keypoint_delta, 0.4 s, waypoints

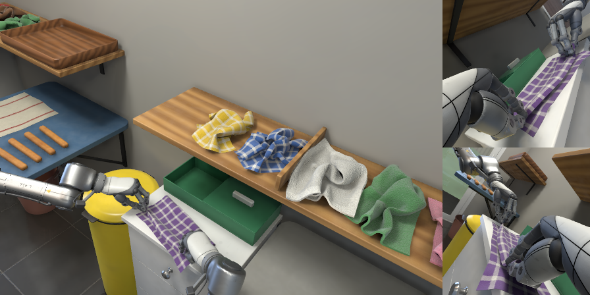R -42 871 634, -24 87 43, -42 -50 76, 0, tips 18 49 133, 26 59 136, 7 55 134, -11 47 60. L -206 871 802, 48 88 5, -87 48 -8, 0, tips 19 -49 132, 26 -57 135, 5 -55 134, -11 -46 61. Base. Camera 1637, 4 60 80, 100 -7 0

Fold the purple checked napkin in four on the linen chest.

R497501499501503492499504492t502515493i497489495m499492495r500499501 L498503496494502499494503499t500486494i497509496m501507496r500501500 B500500500
